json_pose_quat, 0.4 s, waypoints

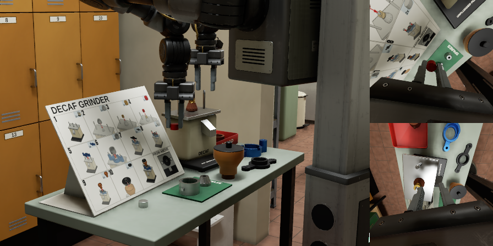R 488 -72 254, -1 0 -100, -85 -52 1, 38. L 374 147 180, 0 0 -100, -73 -68 0, 24. Base. Camera -814 1095 510, 75 -62 -21, -64 -77 0
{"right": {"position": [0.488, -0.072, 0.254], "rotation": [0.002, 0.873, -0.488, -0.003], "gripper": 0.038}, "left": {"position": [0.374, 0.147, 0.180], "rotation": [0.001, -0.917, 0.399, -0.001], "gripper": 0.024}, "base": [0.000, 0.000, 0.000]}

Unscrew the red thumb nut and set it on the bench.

{"right": {"position": [0.523, -0.043, 0.248], "rotation": [0.000, 0.873, -0.488, -0.002]}, "left": {"position": [0.324, 0.211, 0.118], "rotation": [0.001, -0.895, 0.446, 0.001], "gripper": 0.014}}
